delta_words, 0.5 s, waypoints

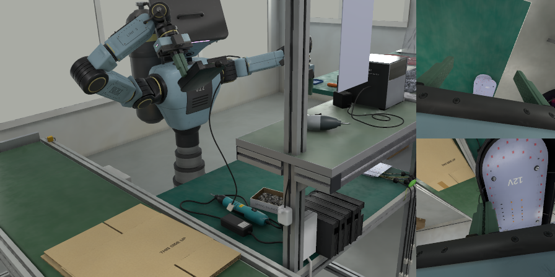R -90 305 1380, 35 81 -46, 80 0 60, 2. L 358 512 1769, 0 100 0, 74 0 67, 110. Camera 772, -2 36 93, 100 5 0

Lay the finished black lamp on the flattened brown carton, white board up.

R left 84 down 3 near 94 tipaway 0 close 2 L right 0
